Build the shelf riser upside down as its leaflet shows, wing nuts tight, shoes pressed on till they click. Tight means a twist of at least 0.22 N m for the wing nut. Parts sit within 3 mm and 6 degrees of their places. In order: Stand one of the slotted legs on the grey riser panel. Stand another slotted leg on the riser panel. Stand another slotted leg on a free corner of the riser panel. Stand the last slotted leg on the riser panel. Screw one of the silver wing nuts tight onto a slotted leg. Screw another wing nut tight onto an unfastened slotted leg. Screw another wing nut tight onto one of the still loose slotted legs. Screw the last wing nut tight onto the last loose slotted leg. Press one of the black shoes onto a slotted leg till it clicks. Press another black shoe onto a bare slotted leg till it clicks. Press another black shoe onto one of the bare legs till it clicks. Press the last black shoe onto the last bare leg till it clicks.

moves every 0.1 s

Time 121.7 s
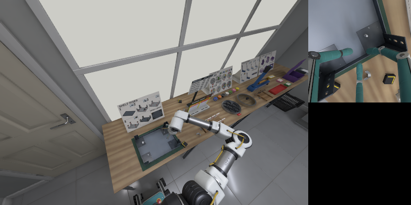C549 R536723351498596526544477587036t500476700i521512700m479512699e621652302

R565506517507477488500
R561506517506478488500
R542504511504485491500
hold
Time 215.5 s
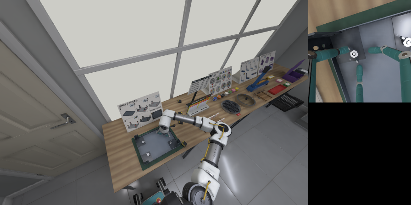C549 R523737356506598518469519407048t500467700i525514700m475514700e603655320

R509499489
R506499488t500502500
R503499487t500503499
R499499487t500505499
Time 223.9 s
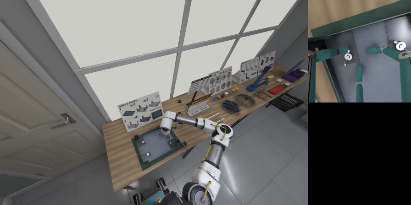C549 R525738353506598518469519407048t500466700i525514700m475514700e606656318

R500497492t500505499
R500495497t500506499
R500489500
R500482501t500503499i498499500m502499500
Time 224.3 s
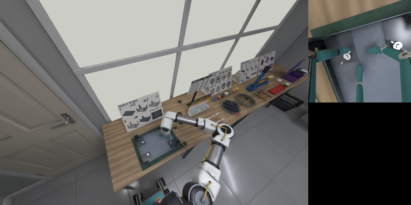C549 R525736352506598518469519407047t500469700i525514700m475514700e606656318

R499482500t500500499i494496500m505497500
R499487500t500499500i491495500
Ri496497500m505497500
Rt500499501i496498500m505497500
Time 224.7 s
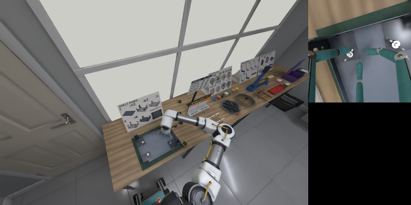C549 R525732353506598518469519407037t500469699i518510700m480511700e606655318

Rt500503500i496498499m504497499
Rt500501500i499500500m501499500
Rt500506500m501500500
Rt500510500i501500500
Rt500503499i496498499m504498499
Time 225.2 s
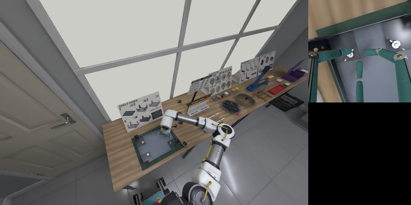C549 R525732353506598518469519407030t500473700i516509699m484509699e606655318

Rt500505498i491495497m509495497
R499498498500498500500t500502500i501500500m499500500
R499498499499481497500e500498499
R499498501497461493500t500502501
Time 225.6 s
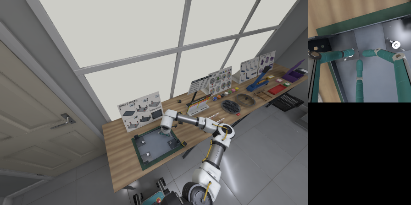C549 R525732352506598518476519405023t500479699i514508699m486508699e606654318

R499498502496447491500t500501499i497499499m503499499
R499499502496442490500t500501500i500501500m500501500
R499499501496441490500t500502499i497499499m503498499e501497499
R499499501496441490500t500507499i493496498m508495498
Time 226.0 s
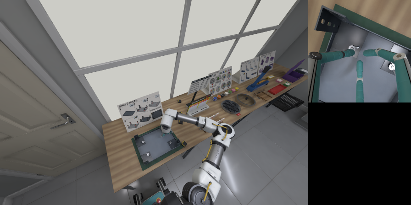C549 R525732354506598517544513411021t500481699i514508698m486508699e606654318

R498498501496441490500t500512497i487492495m514492495
R499498502496440491500t500498502i505502502m495503502
R499498502496440491500t500493502
R499498502496440491500e502499499
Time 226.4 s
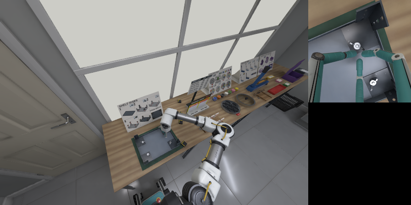C549 R524732355505599516594501465018t500483699i513507699m487507699e605654318

R499498502496441491500
R498498502497441491500
R499499501496440491500
R499499501496440491500e500497500
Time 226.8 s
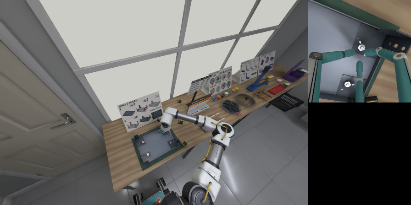C549 R524732355505599515592490539024t500481699i516509700m484509700e605653319

R499499502496440491500
R498498502497440492500
R499498501497440492500
R499498501496441492500
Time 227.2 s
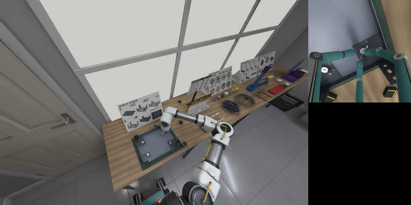C549 R524732357505599514539485591024t500481699i516509700m484509700e604652319

R499498502496441492500
R498499502497443492500e498497501
R499503501498459495500
R499507499499479497500
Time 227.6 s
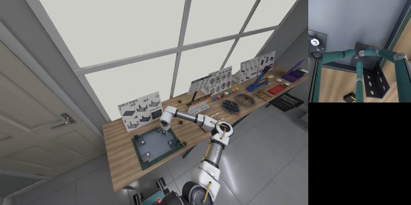C549 R523732358505599513477488597024t500481699i516509700m484509700e604652319

R500511499
R500512499
R499508499501505501500
R499503498501511502500
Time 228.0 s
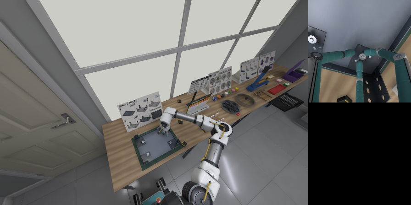C549 R523737358505599513468489594024t500481699i516509700m484509700e603653320

R498500498501523503500
R497499498501533504500
R496499499502539505500
R496498499502541506500
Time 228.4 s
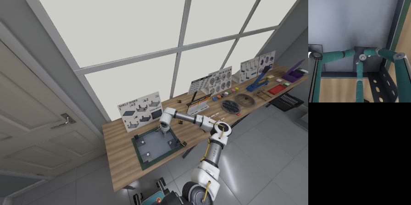C549 R523737358505599513503487599025t500481699i516507699m483511700e603654320

R496499499502542506500i499502500e498499501
R496499500502542506500m501497499
R497499500502542505500i499504500
R497498501502541505500m502495498
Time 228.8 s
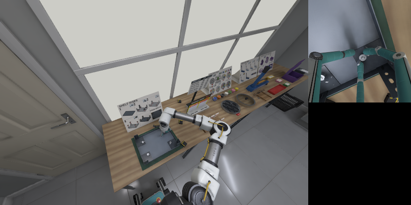C549 R521737358504599513548487587026t500481699i517506699m483513700e602653321

R498498500502536505500i498506500
R499498500502529504500m502493498
R499498500502525503500i498509501m503491499
R499498500501522503500i497510501m503490499
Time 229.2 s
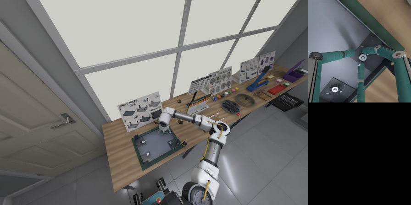C549 R521737358504599513580489559026t500481699i517504699m483514699e601654321

R499498500501519503500i497511501m503489499
R500499499501515502500i497513500m503487498
R500499499501512501500i497514501m504485498
R500499498500511501500m504484497
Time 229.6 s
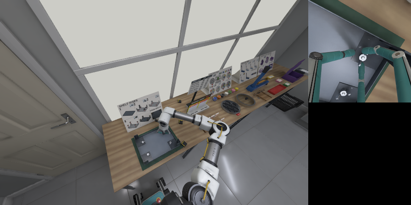C549 R520737359504599513592491539026t500481699i517503699m483515700e601654322

R500499499500511502500i497516501m504483497
R500499499501511502500i497517501m504482497e501498499
R500499498501511502500i497518501m504481497
R500499498501511501500i497520501m505480496
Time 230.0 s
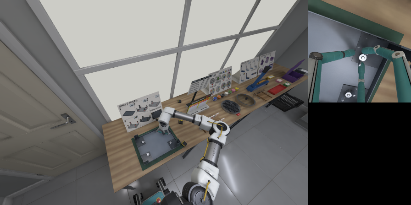C549 R521737359504599513596493527026t500481699i517502699m483515700e601653321

R500499498500511501500i497521501m505479496
R500499499500510501500i497522501m505478496
R500499498500508501500i497523501m505477495
Ri497524501m505475495
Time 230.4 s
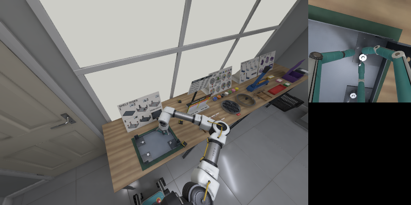C549 R521737359504599513598494516026t500481699i517502699m483515700e601653322

Ri497525501m505474495
Ri496526500m505473494
Ri496527501m505473494
Ri496528500m505472493
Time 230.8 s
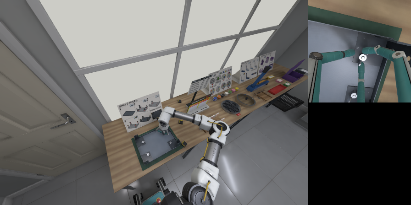C549 R521737359504599513599494515026t500481699i517503699m483514700e601653321

Ri495529500m506471493
R500499497500496500500t500495500i500533500m501473494
R500499497500485498500i501535500m500473494
R501499496499476497500i501536500m499473493
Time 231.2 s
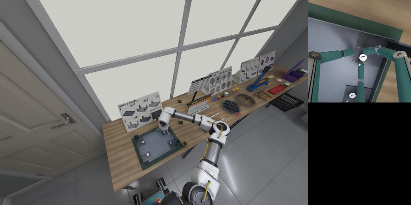C549 R521737359504599513597493523029t500477699i518505698m483513700e601653321

R501499496499471496500i501536500m499473494
R502497497499471496500i502535500m499474494
R502493497499471496500i503534500m499476495
R502483498499477497500i504532500m500479495
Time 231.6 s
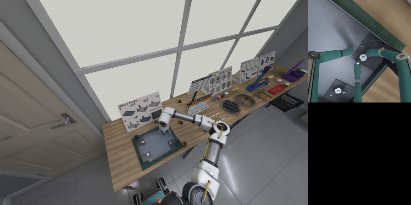C549 R521736358504599512582490557035t500476699i519516699m478496697e602654321

R502470499500486498500i503527500m503496499e505491496
R502460500i499500500m498515504e504487496
R501454501501498500500i498484501m497518505e503485496
R506455505505501500500t500492500i504483501m492521503
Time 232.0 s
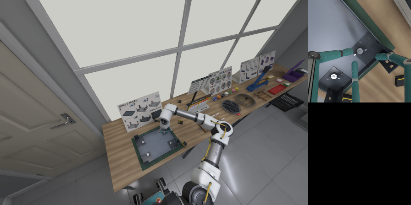C549 R521726358504599513574488567045t500476699i520537699m480498697e603649320

R515459511510504501500t500487500i510490500m489517501
R524468517515507502500t500486500i514493500m489512500
R529479522518508503500t500492500
R534488526521509504500
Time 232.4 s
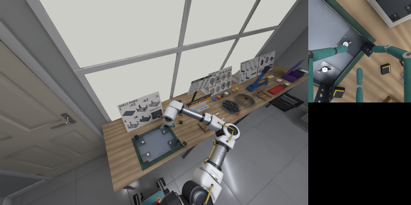C549 R529712366503596529578480559064t500461699i533520700m467519699e610649314

R540494532523510505500
R546497536524510505500
R548499540522510505500
R549500541518510505500
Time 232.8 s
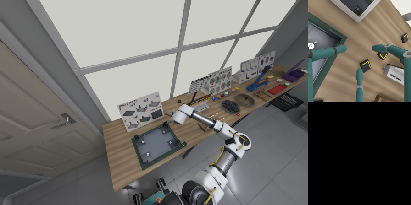C549 R542710379502586551585472544066t500460699i534520700m466520699e622655302

R548502542513510504500
R547505542510510503500
R544510540508510503500
R538518534506509503500
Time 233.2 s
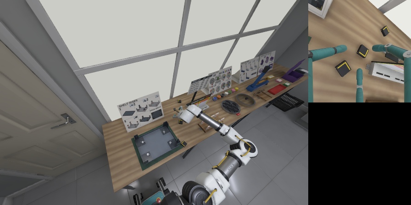C549 R561712397505576564592471526066t500460699i534520700m466520699e627658295

R528528525505508502500
R517536515504506501500
R507541506504505501500
R502534500
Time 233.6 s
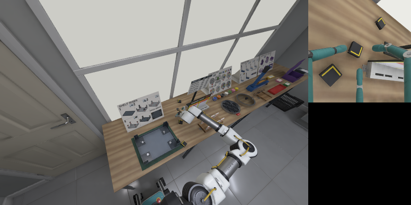C549 R570724405509573567595472517066t500460699i534520700m466520699e627660294

R499520498
hold
hold
hold
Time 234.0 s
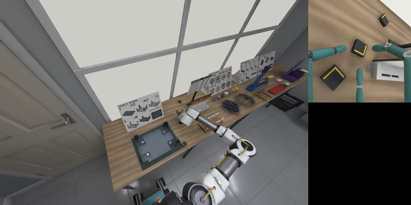C549 R570730405510573568595473515066t500460699i534520700m466520699e627660295

hold
hold
hold
R499497499
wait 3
R501500508488501502500
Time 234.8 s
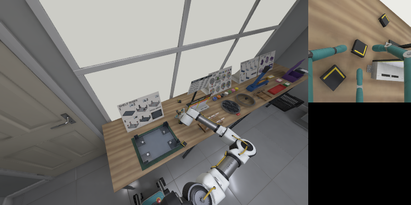C549 R569729405510573568595473515066t500460699i534520700m466520699e627660295

R503502517475501504500
R503502525466501505500
R502503525464500506500
R501502522467500506500
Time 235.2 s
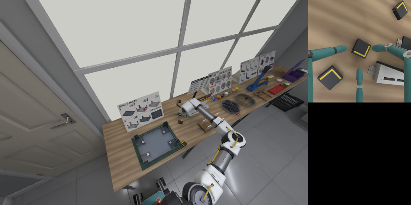C549 R571732411507592538596484522066t500460699i534520700m466520699e616658309

R501502520471500505500
R501504516476500504500
R501508512482500503500
R501512507488500502500
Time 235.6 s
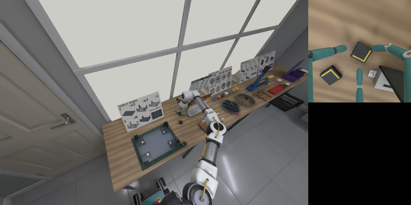C549 R571735415500600505597498526066t500460699i534520700m466520699e596658324

R501514503
R500513500t500505500i496497500m504498500
R500507498
R500502498t500505500i495497500m504498500
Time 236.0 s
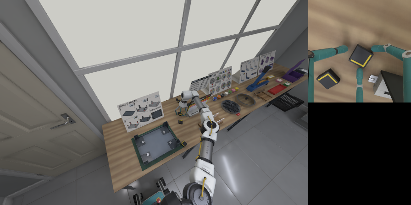C549 R571740416500600500597500526059t500464699i531518700m469518699e591660327

Rt500505500i495498500m504498500
Rt500505500i495498500m504498500
Rt500505500i495497500m504498500
Rt500505500i495497500m504498500
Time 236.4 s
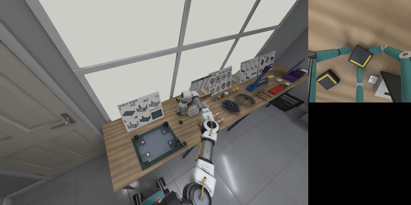C549 R571740416500600500597500526048t500471699i526515700m472516699e591660327

Rt500505500i500500499m499500500
Rt500505500i500501499
Rt500505500
Rt500505500
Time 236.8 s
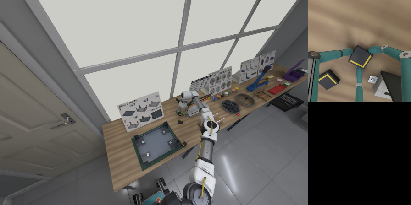C549 R571740416500600500597500526045t500476699i526515699m471516699e591660327

Rt500505500
Rt500505500
Rt500505500
Rt500505500
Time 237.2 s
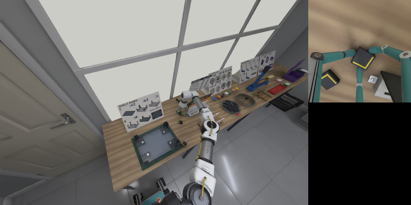C549 R571740416500600500597500526041t500483700i526515699m471516699e591660327

Rt500505500
Rt500505500
Rt500505500
Rt500505500
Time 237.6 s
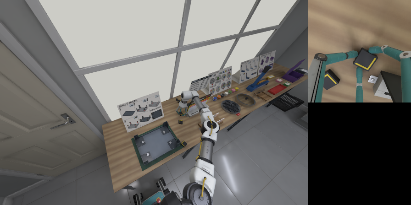C549 R571740416500600500597500526037t500489700i526515699m471516699e591660327

Rt500506500
Rt500506500
Rt500503498i496498499m505498499
Rt500509495i485492496m515492496
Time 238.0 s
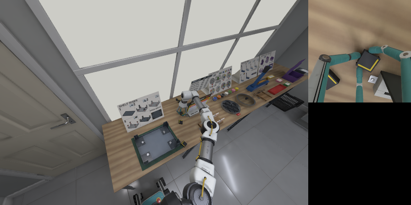C549 R571740416500600500597500526032t500496699i526515699m472516699e591660327

Rt500516492i476486492m525486492
R499495498t500518492i473485491m527485491
R499489498
R500484498t500516493m527486491
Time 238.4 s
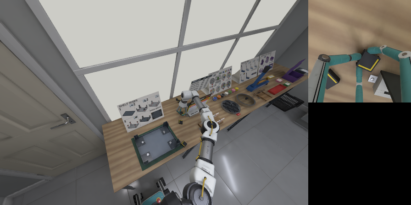C549 R571739416500600500597500526026t500499697i524513698m474514698e591660327

R500481497
R500483497
hold
hold
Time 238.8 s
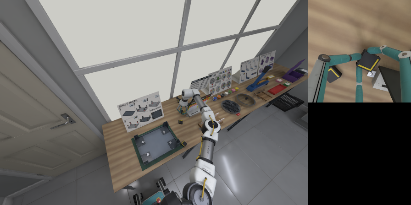C549 R571734416500600500597500526026t500499697i524513698m474514698e591658327

hold
hold
R499498498t500515494i473487491m527487491
hold
R499498497
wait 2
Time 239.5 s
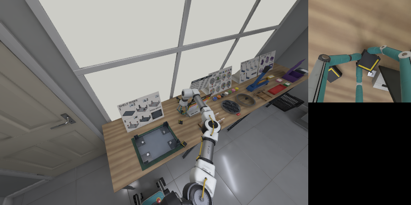C549 R571734415500600500597500526026t500499697i524513698m474514698e592658327

hold
R496490487505500499500
R492481474509499499500
R490474463513498499500t500514494i473487490m528487491
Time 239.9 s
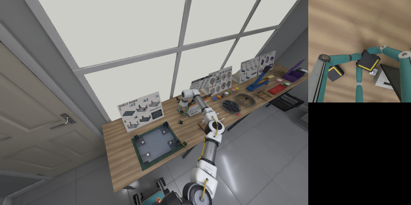C549 R571733413501600503597498526026t500499697i524513698m474514698e599656322

R488474457516498499500
R485477452519498498500
R483477446520497498500
R480475438521496498500
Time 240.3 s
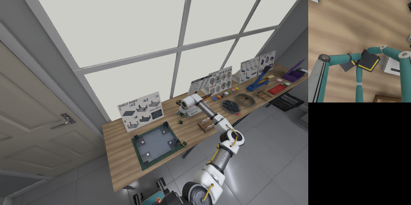C549 R565723398503596528596489527026t500499697i524513698m474514699e618656306

R478475433519496497500
R476476431516496497500
R476478431509497496500t500513495i472487490
R476482431502497496500
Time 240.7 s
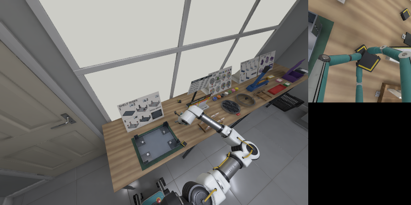C549 R559715378504588548594480528026t500499697i524513698m474514699e629659292

R476485432494497496500
R477488433486497497500
R477490434479497497500
R476493435474497497500
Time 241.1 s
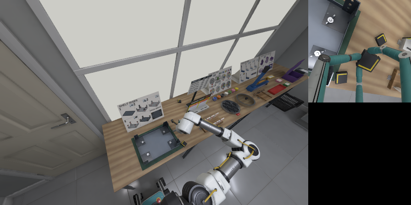C549 R550710351507592538592479533026t500499697i524513698m474514699e627658294

R477498439473497497500
R481507449473497498500e486493521
R486513463477498499500e490495515
R492510479485499499500
